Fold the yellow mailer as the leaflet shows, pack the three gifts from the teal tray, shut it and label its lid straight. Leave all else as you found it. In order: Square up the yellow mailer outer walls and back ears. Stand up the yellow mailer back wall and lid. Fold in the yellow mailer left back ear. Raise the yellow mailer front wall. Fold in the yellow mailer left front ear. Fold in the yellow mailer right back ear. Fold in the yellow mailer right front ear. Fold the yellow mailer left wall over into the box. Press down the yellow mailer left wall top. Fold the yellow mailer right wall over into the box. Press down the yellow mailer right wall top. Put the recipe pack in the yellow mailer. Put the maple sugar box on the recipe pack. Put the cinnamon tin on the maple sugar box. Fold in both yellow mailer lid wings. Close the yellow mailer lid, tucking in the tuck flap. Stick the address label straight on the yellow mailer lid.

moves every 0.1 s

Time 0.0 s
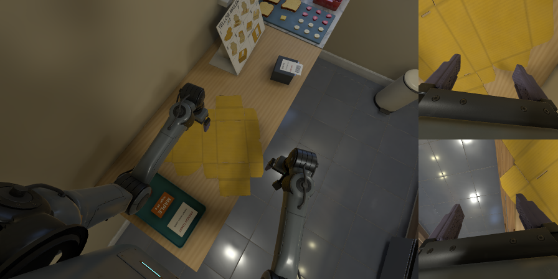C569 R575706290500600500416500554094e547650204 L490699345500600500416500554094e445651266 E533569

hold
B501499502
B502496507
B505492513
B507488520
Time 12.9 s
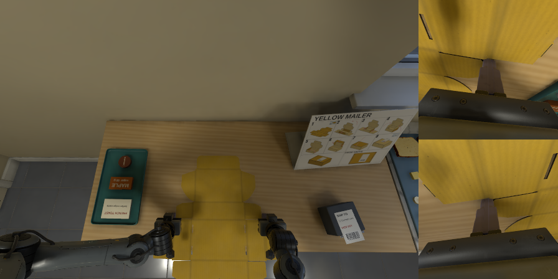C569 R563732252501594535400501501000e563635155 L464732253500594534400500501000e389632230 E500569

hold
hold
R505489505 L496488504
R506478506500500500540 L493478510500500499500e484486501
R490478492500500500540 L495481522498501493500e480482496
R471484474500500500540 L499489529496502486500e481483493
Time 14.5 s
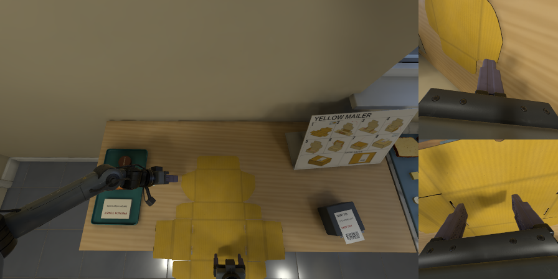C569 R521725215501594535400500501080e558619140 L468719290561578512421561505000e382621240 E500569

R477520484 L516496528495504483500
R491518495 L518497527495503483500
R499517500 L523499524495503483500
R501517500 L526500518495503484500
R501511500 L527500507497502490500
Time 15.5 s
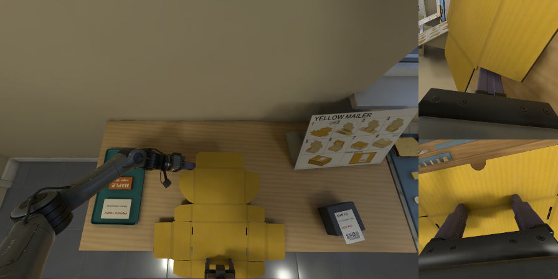C569 R513735209500593537400500501080e555622143 L492717303586550499450586501000e403631253 E500569

R497472518517500499500e518501499
R496477528518500500500e511506504 L500500500
R496486534519500500500e502510509
R496495534518500500500
R497507527515500500500
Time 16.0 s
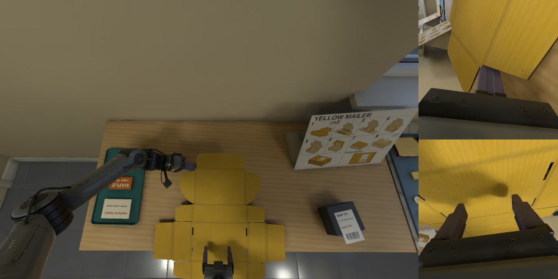C569 R511725224501574568400500501080e560626146 L492717302586550499450586501000e403631253 E500569

R499517517510500500500
R499517508505500500500
R500511503
R500509501
R500510500
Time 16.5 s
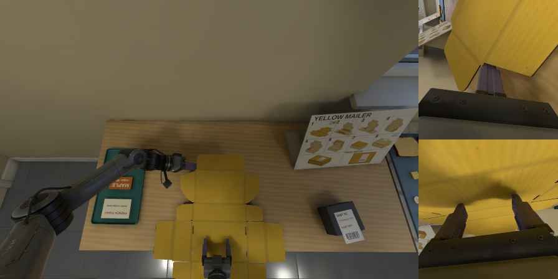C569 R510730229501566575400500501080e557631151 L492717302586550499450586501000e403631253 E500569

R501511499
R503513497
R503514496
hold
hold
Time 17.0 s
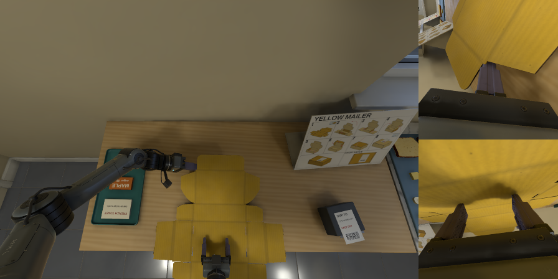C569 R510731230501564577400500502080e556632152 L492717303586550499450586501000e404631253 E500569

hold
L501480491495502499500
L502460481491505498500e477485500
L502454475490506499500
L502456472489506499500
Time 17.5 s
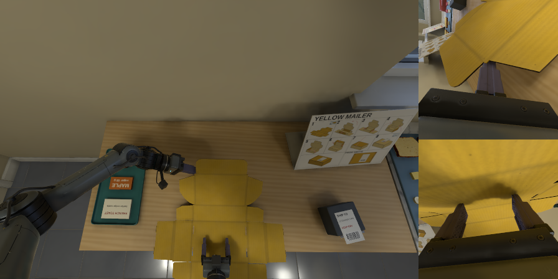C569 R510730230501564577400500501080e556632152 L492702294586549487450586494000e396626252 E500569

L503459467489507499500
L502464461489507500500
L502470456489507500500
L501478454489507500500
L500499457490507501500
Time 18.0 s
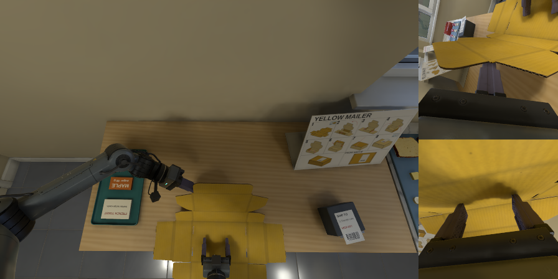C569 R510730230501564577400500502080e556632152 L493687273583545467448584483000e387621248 E500569

L498522461492505502500
L497536466495503502500e506510495
L496541471497502502500e509511496
L496544474499502502500e511513495
L498545474501501502500
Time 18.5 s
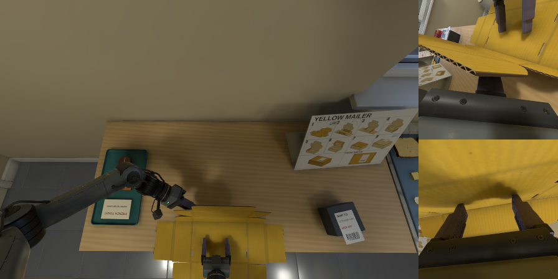C569 R510730230501564577400500502080e556632152 L492707257580545460445581480000e391627245 E500569

L498542475501500503500
L497536474501500503500
L497524470502500503500
L498513465502500503500
L498510470502499502500
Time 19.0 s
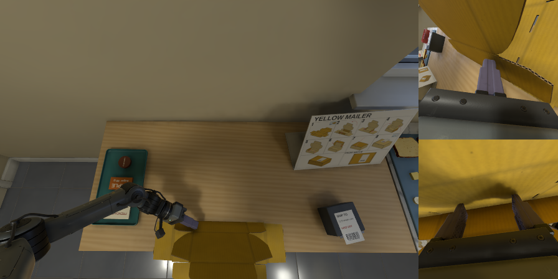C569 R510730230501564577400500502080e556632152 L491721242578549462442579482000e393632238 E500569

L498508479501500501500
L499505489
L498502496500500500500
L494501515502497495500
L488500534505495490500
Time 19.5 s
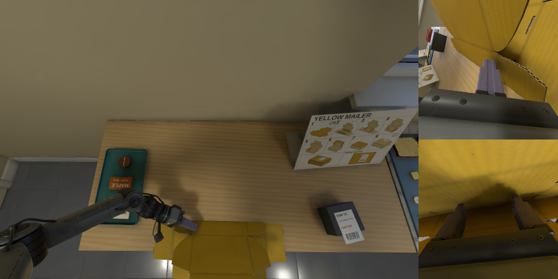C569 R510730229501564577400500502080e556632152 L489722244582546467447583483000e392633235 E500569

L478503536510493493500
L472506523513493498500e482489491
L466508506514492503500
L467506497515492505500
L479502483516491504500
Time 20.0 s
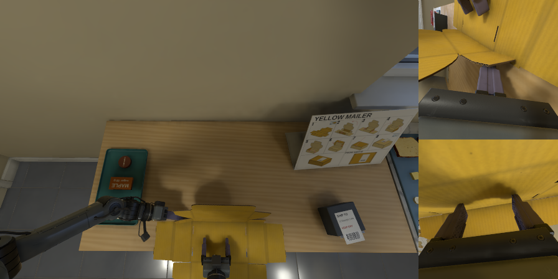C569 R510730230501564577400500501080e556632151 L474725251585551491448586498000e383627228 E500569

L493499473516491503500
L510494470515491502500
L524489475516491502500
L535489484516491502500
L540493494515491503500
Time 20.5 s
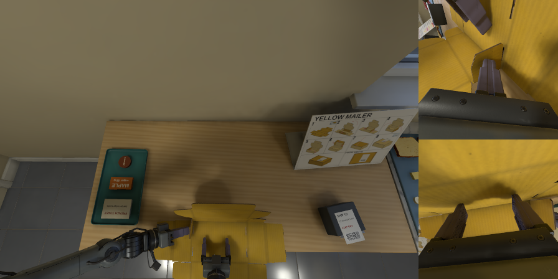C569 R510730230501564577400500502080e556632151 L482721239583553517444582512000e379626209 E500569

L542501508512493503500
L541508517508495502500e529526499
L530511519505497502500
L517510515503498501500
L506507508
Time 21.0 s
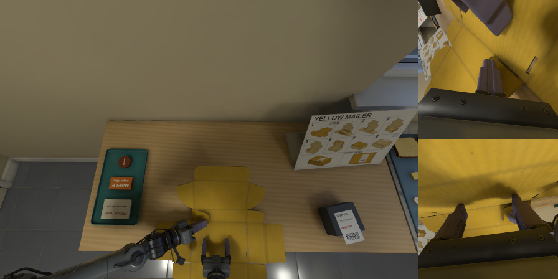C569 R510730230501564577400500502080e556632152 L500726247578553532440578519000e391637207 E500569

R503512496 L500501500
R503505496 L486491487498501500500
R503497497495500500500 L471484476495503499500
R502492499490500500500 L460488479491505497500
R504490502484500500500 L460495487490505497500
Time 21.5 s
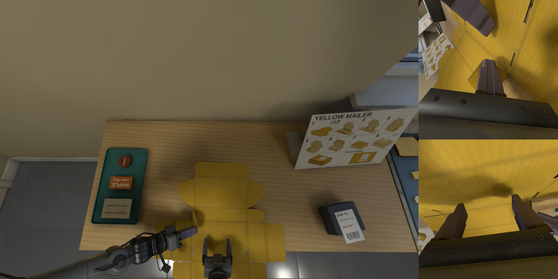C569 R511728229501572569400500501080e558630149 L487721239581554523442581514000e382629207 E500569

R508494504481500500500 L467497483495502500500
R509497504480500500500 L476497471500498504500
R509500504480500500500 L487500459504494508500e493489477
R511502506481501500500 L497501455507491509500e502498470
R512503507481501500500 L504503452508491509500
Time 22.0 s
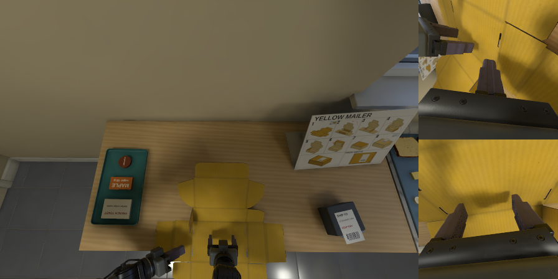C569 R517727232501592538400501502080e557630149 L479720220572561532433573512000e376622198 E500569

R511504506481501500500 L506505452508491510500
R508508505484500501500 L508507453508490511500
R505513503489500501500 L511508453508490510500
R504513500494500500500 L513512454508491510500
R501510500 L515516457509491510500
